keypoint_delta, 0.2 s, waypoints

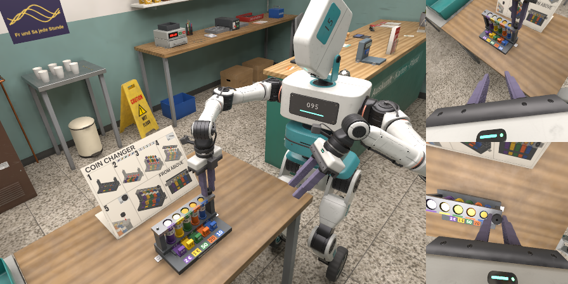R -64 729 836, 0 100 0, 67 0 74, 28. L 222 632 713, -58 82 -2, -1 1 100, 45. Base. Camera 878, -3 53 85, 100 6 0

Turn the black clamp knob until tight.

R499466503489500486512500512 L500499499500501502500501502 B500500500
